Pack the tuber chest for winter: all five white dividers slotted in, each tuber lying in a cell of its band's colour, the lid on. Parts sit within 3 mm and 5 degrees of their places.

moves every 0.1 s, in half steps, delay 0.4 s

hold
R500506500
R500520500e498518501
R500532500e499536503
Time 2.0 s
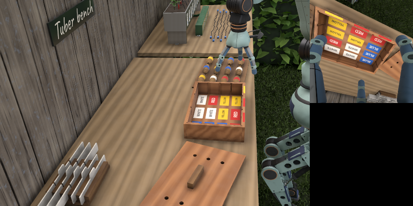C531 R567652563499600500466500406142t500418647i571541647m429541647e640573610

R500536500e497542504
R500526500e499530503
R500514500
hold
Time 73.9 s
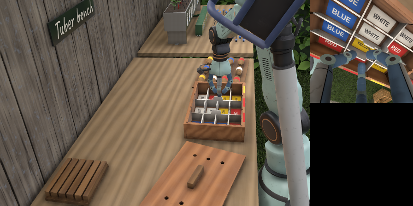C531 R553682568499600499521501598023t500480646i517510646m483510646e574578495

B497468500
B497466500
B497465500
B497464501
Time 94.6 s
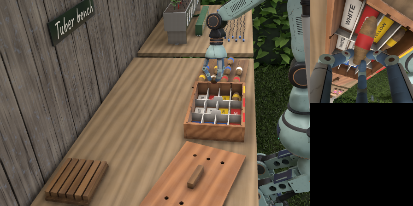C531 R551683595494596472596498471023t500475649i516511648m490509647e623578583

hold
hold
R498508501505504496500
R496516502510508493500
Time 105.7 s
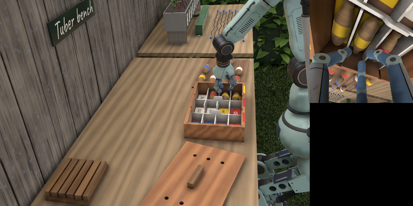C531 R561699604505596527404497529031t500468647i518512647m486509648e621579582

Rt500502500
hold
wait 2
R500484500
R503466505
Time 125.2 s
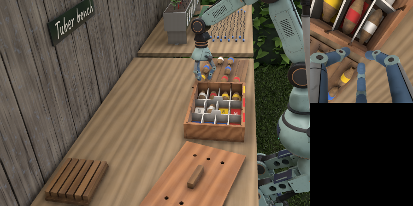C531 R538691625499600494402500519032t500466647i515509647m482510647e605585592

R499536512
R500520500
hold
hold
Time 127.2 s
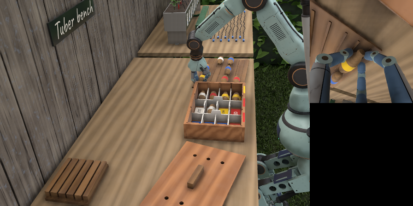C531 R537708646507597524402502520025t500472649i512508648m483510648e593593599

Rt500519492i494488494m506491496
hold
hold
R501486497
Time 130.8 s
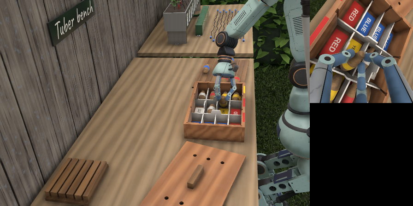C531 R554693572482581444402490517021t500476648i508508646m483510648e621579584

Rt500495498i505503500
Rt500493498i505502500m497501499
Rt500494500i503500500m501500500
Rt500497500i501498500m502499500
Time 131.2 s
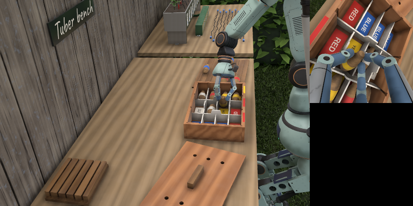C531 R554693573482581444402490517025t500472648i510509646m483510647e621579584

Ri500498501
Rt500501500m502499500
hold
Ri500499500
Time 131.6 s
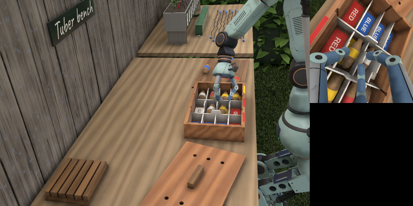C531 R554693573482581444402490517035t500465646i515511646m480511646e621579584

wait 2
R502496514502500499500
R506492532505500497500
R511492561517500494500
R515494588532502487500
R519496606542504482500
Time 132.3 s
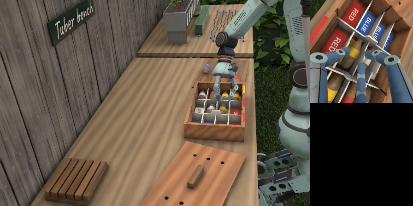C531 R554693573482581444402490517032t500466646i515509647m482510646e621579584

R521498614549504481500
R521498619551504482500
R519498619551504482500
R519500619553504482500
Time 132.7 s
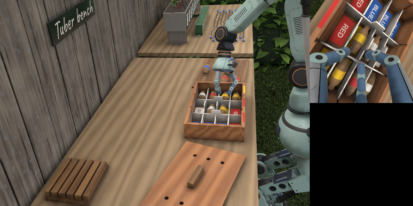C531 R556691586486588455402492516032t500466646i515509647m482510646e623578583

R518506618552504484500
R517526602544504486500
R515544584532502489500
R507546548520500495500
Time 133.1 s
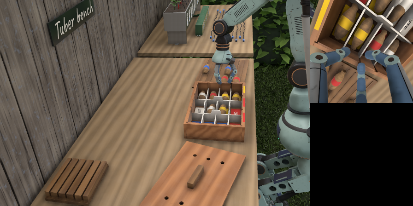C531 R561691616499600494402500518032t500466646i515509647m482510646e623578583

R502538514508500498500
R500522500
hold
hold
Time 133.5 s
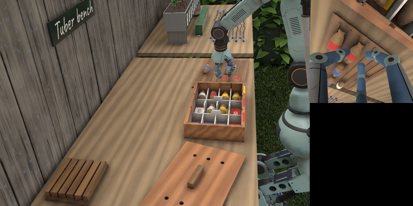C531 R565698637508597521402503520032t500466646i515509647m482510646e616580588

hold
R497514499501500502500
R497530499
R502532499
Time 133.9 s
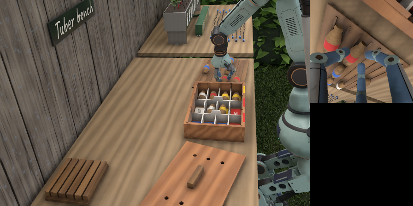C531 R565701637508597523402503520032t500466646i515509647m482510646e614581589

R504524498
R502514499
hold
hold
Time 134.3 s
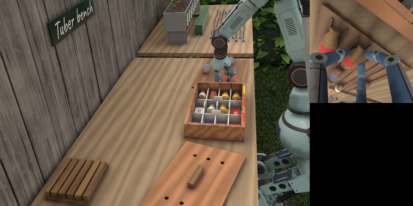C531 R565706637507597524402503520032t500466646i515509647m482510646e612582590

hold
Rt500507502i495497500m503498500
hold
Rt500508501
Rt500510500m504498500
R500500500t500512498i496497499m505496499
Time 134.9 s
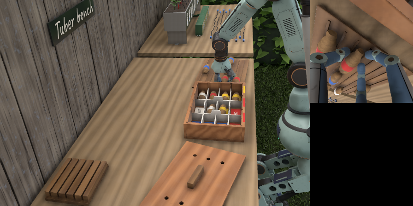C531 R565708637507597524402502520032t500466646i515509647m482510646e610583591

Ri495495498m506494498
Ri494493496m507492496
R500502500i494491495m507490495
Ri495489495m506489495
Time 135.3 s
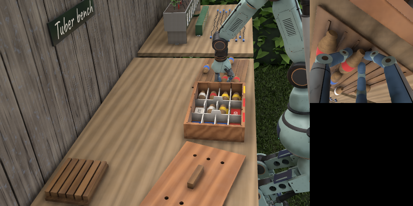C531 R565708637507597524402502520026t500471649i512508647m484511647e610583591

hold
hold
R500486500
R500468496
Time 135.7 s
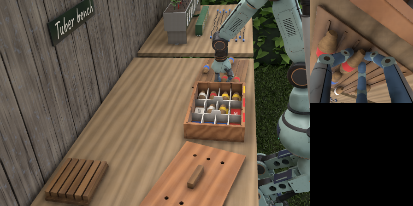C531 R565708637507597524402502520023t500473649i510508647m485510647e610583591

R501444475495500503500
R501428451486498504500
R502430424470498507500
R502438402455498512500
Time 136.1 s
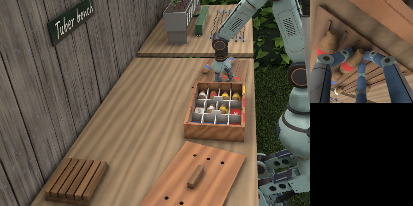C531 R565706637508597524402503520022t500471650i510505647m486508646e613582589

R503446395448498516500
R502448393446498517500
R502448391446498517500
R502450391446500517500
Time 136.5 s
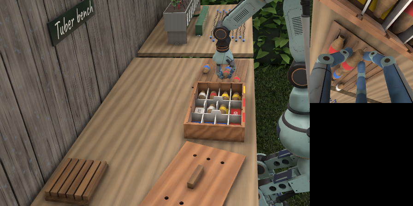C531 R565693626504599513402501519022t500471650i510505646m486508646e623578583

R502450391446500517500
R502454391448498516500
R502478393456498514500
R502510402465500510500
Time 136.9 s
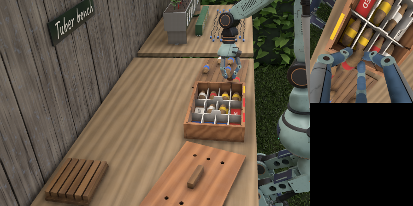C531 R566681602492596475402497519022t500471650i510505646m486508646e634576576

R500554440480500505500
R499584478492500502500
R499574498
R501548502
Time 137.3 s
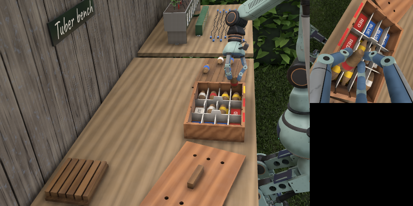C531 R566673574481578440402492520022t500471650i510505646m486508646e640576574

R502522499
R502506499
hold
R500500500
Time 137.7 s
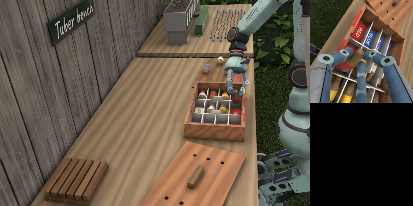C531 R566687569481574435402492520022t500471650i510505646m486508646e629577580

R498502501502500499500
R497508504507500497500
R497516508513500494500
R499518507511500495500
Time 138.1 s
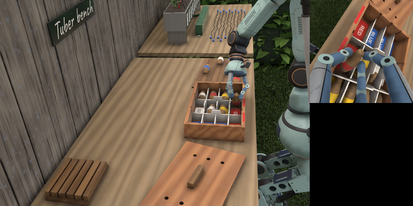C531 R566689569481574435402492520022t500471650i510505646m486508646e628577580

R499516503
R500510500
hold
hold
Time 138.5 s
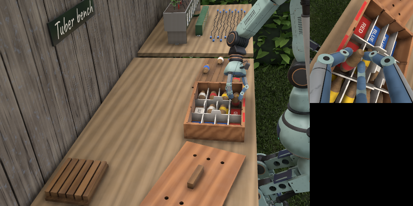C531 R566691570482578439402493520022t500471650i510505646m486508646e628577581

Rt500493500i505503500m495503500
Rt500493498m495503499
hold
Rt500493498i504503500m496503500
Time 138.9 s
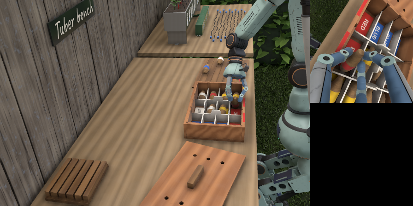C531 R566694570483579441402494520022t500471650i510505646m486508646e626577581

Rt500498499i501501500m499501501
Rt500500499m500500501
Rt500501500
Rt500501500
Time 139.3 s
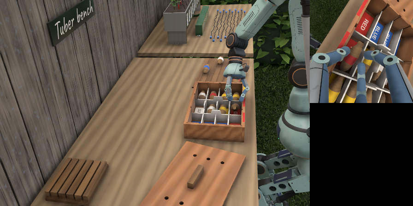C531 R566694570483579441402494520032t500464648i514507646m482510645e627577581

Rt500502500
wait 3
R501486502t500501499
R500472509502500499500
R501468539504500498500
R502474574507500497500
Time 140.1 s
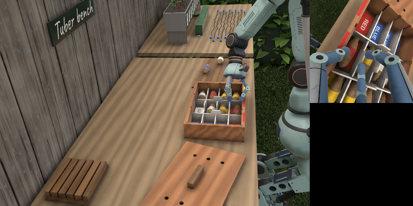C531 R566694570483579441402494520033t500465647i515508646m481511646e627577581

R501488601515500495500
R502504612523502492500
R504512615526502490500
R504512617527500492500
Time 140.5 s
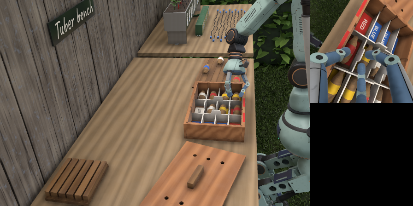C531 R566689574483580442402494520033t500466646i515508646m481511646e630577579

R504514620527500492500
R502514621529500491500
R501514619529502491500
R503514618529502491500
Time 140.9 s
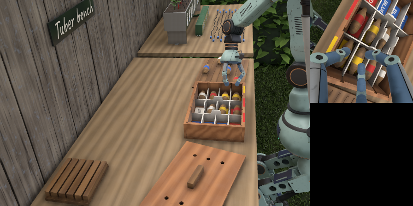C531 R567688598487588454402496520033t500466646i515508646m481511646e625578582

R504514617529500491500
R503514618529500491500
R503514618527500492500
R501516619527500492500
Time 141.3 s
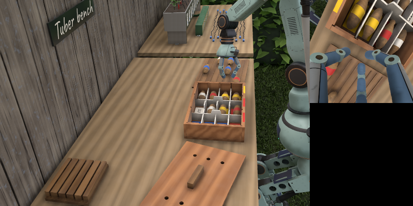C531 R567692628493596475402499520033t500466646i515508646m481511646e617581591

R502516616530500493500
R503514618530502493500
R503514618529502491500
R502516616527500492500
